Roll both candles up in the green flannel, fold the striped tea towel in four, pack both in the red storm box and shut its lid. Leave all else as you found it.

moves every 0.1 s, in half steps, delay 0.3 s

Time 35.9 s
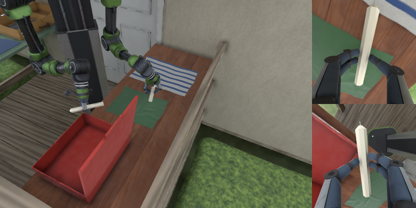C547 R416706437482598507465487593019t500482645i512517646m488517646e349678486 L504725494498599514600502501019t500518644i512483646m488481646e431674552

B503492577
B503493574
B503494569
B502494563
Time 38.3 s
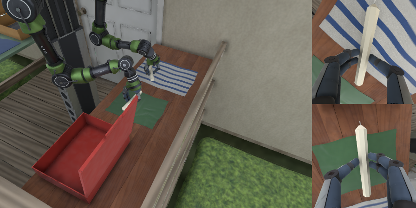C547 R473718460481598493415487551019t500482645i512517646m488517646e383677465 L500725536491599515598507516019t500518644i512483646m488481646e412675566

R544534513 L480496415499556504500
R527522508 L481496432497544501500
R511518504501498498500 L486498458497528501500
R501524503
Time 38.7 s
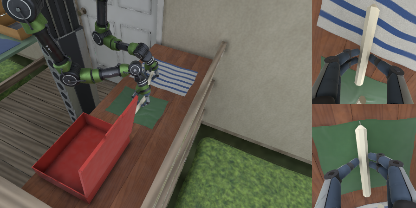C547 R485727463481598492411486543019t500481645i512517646m488517646e393676466 L498725521494598517598509482019t500518644i512483646m488481646e416675569

R499532502
R498534499
R500532500
R498528499t500509497i500492497m500493498
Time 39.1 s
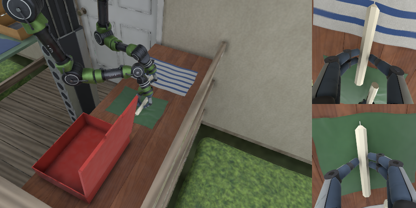C547 R488732464482598493410487542019t500481645i512517645m488517645e396675466 L496725514496598517594509467019t500518644i512483646m488481646e419676569

Rt500503499i500497499m500498499
R497506501t500499500i500501500m500501500
Rt500498500i500502500m500502500
R498496499t500499500i500501500m500500499 L497500497
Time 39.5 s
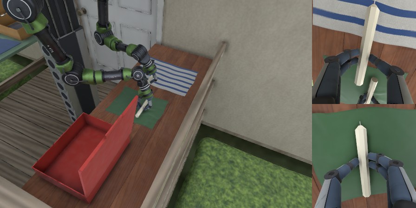C547 R488736464482598493410487542019t500481645i512517645m488517646e396675466 L497725514496599517594509467019t500518644i512483646m488481646e419676569

R497482497507502498500t500499500i500501500m500501500 L491500484
R495466490514506497500t500494500i500506500m500506500 L482502463501500498500
R493442474519516495500t500490500i500510501m500510501 L469506432499502497500
R490424455520524493500i500510501m500510501 L458508404
